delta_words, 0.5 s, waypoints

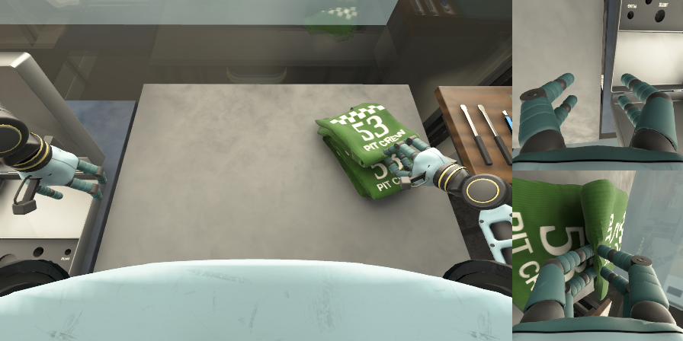R 355 551 320, -33 58 75, -23 -82 53, 0, tips 19 -10 128, 19 6 127, -19 9 129, -19 -7 128. L -376 486 195, -8 100 0, -100 -8 0, 63, tips 19 40 131, 19 -40 131, -19 -40 131, -19 40 131. Base. Head 0 64. Camera 658, 0 90 43, 100 0 0

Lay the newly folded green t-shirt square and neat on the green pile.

R right 7 down 6 near 18 tipaway 3 tipleft 1t500524484i500467474m500463470r500535471 L right 0 open 1t500500500i500500500m500500500r500500500 B500500500
